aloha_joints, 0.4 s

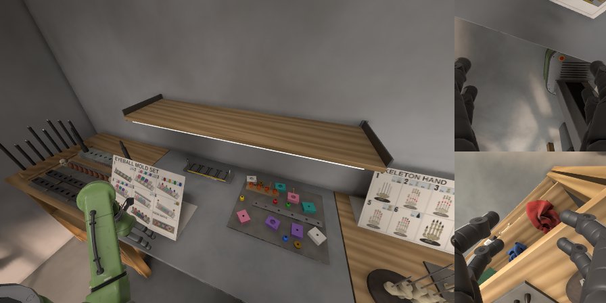R joints 96 -48 88 71 122 146 -6, 47 -507 78, 0 0 -100, 86 51 0, 67, tips 18 -42 147, 18 41 147, -18 41 147, -18 -41 147. L joints 32 -39 96 61 75 -164 132, 369 378 138, 0 0 -100, 0 -100 0, 126, tips 18 74 147, 18 -74 147, -18 -74 147, -18 74 147. Torso joints 732. Base. Camera 118 3 744, 80 6 -59, 7 -100 0
[0.565, -0.681, 1.679, 1.064, 1.304, -2.869, 2.309, 1.00, 0.018, 0.074, 0.147, 0.018, -0.074, 0.147, -0.018, -0.074, 0.147, -0.018, 0.074, 0.147, 1.682, -0.833, 1.545, 1.239, 2.122, 2.548, -0.096, 0.53, 0.018, -0.042, 0.147, 0.018, 0.041, 0.147, -0.018, 0.041, 0.147, -0.018, -0.041, 0.147, 0.732, 0.000, 0.000, 0.000]

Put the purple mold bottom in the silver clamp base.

[0.566, -0.690, 1.684, 1.071, 1.305, -2.870, 2.310, 1.00, 0.018, 0.074, 0.147, 0.018, -0.074, 0.147, -0.018, -0.074, 0.147, -0.018, 0.074, 0.147, 1.688, -0.829, 1.544, 1.236, 2.125, 2.547, -0.100, 0.53, 0.018, -0.042, 0.147, 0.018, 0.041, 0.147, -0.018, 0.041, 0.147, -0.018, -0.041, 0.147, 0.732, 0.094, 0.073, 0.205]
